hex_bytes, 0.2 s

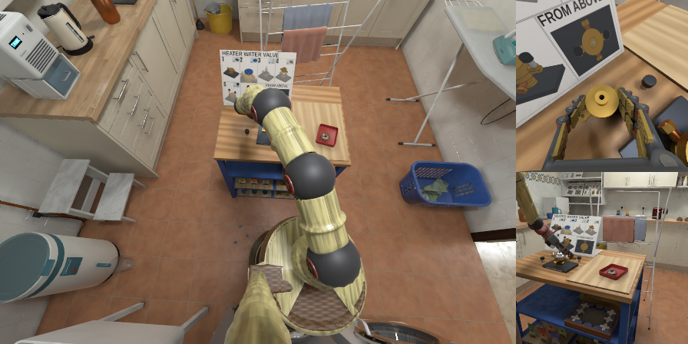R 46 925 794, 43 77 48, 75 0 -67, 67. Camera 956, 0 91 41, 100 0 0

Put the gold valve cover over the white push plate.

8498047BB800800800954
